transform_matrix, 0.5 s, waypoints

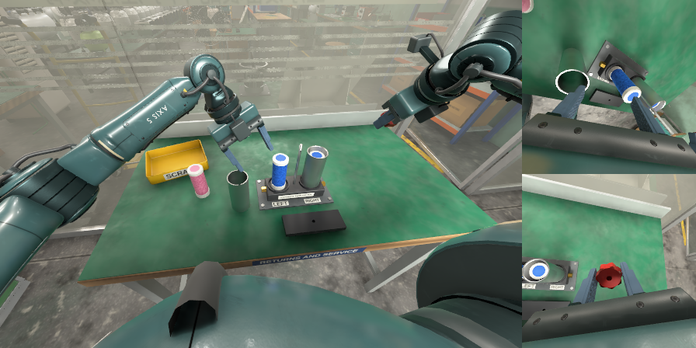R 435 -418 249, 57 -19 -80, 12 -94 31, 41. L 470 -93 169, -11 -40 -91, 24 -90 37, 82. Base. Head -14 45. Camera 108 -20 471, 69 -17 -70, -24 -97 0
right matrix: 0.809 0.120 0.575 0.435 0.275 -0.943 -0.189 -0.418 0.519 0.311 -0.796 0.249; gripper: 0.041
left matrix: 0.963 0.244 -0.115 0.470 0.179 -0.897 -0.403 -0.093 -0.201 0.368 -0.908 0.169; gripper: 0.082
base: 0.000 0.000 0.000
head: -0.245 0.782

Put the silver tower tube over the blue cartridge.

right matrix: 0.809 0.120 0.575 0.435 0.275 -0.943 -0.190 -0.418 0.519 0.311 -0.796 0.249; gripper: 0.029
left matrix: 0.949 -0.297 0.104 0.460 -0.230 -0.882 -0.412 -0.063 0.214 0.367 -0.905 0.167
